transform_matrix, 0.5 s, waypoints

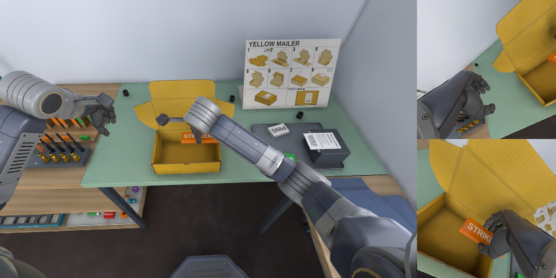R 534 14 887, -1 0 -100, 100 0 -1, 35, tips 15 22 124, 21 72 125, 4 72 125, -13 72 121, -28 70 110. L 506 282 979, 1 1 -100, -100 0 -1, 34, tips 15 -22 125, 21 -71 126, 4 -71 125, -13 -72 122, -27 -74 109. Base. Camera 110 -2 1400, 62 -3 -78, -4 -100 0
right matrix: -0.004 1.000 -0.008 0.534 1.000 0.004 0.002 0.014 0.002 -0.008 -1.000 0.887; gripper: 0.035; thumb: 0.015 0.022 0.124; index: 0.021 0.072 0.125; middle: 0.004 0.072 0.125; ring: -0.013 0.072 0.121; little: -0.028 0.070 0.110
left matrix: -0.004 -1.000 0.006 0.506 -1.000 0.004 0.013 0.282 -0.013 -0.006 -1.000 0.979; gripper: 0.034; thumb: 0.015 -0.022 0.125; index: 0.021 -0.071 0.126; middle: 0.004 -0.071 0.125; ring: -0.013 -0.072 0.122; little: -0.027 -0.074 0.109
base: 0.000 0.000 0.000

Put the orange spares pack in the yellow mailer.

right matrix: 0.004 1.000 -0.001 0.534 1.000 -0.004 0.003 0.057 0.003 -0.001 -1.000 0.872; gripper: 0.020; thumb: 0.015 0.035 0.121; index: 0.021 0.065 0.124; middle: 0.004 0.069 0.124; ring: -0.012 0.069 0.121
left matrix: -0.003 -1.000 0.009 0.506 -1.000 0.004 0.012 0.282 -0.012 -0.009 -1.000 0.979; thumb: 0.016 -0.022 0.124; middle: 0.004 -0.070 0.125; ring: -0.013 -0.071 0.122
